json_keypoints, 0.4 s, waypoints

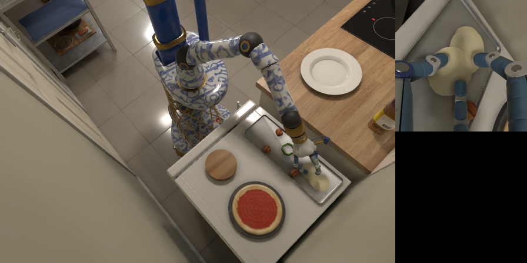R 764 213 34, 74 6 -67, 34 -90 29, 41, tips 0 -28 146, 24 14 147, -26 14 147. Base. Camera 869 -254 1135, -42 11 -90, 47 88 -11
{"arm": {"points": [675.0, 204.8, 114.2, 753.4, 239.8, 25.1, 774.0, 185.4, 42.5], "thumb": [0.0, -28.3, 146.4], "index": [23.9, 13.8, 146.9], "middle": [-25.6, 14.0, 146.6]}, "base": [0.0, 0.0, 0.000]}

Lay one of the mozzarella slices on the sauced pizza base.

{"arm": {"points": [675.8, 203.6, 101.4, 754.6, 238.3, 12.5, 775.0, 184.0, 30.0], "thumb": [0.0, -28.2, 146.4], "index": [24.2, 13.9, 147.0], "middle": [-24.8, 14.0, 146.2]}, "base": [0.1, -0.1, 0.000]}
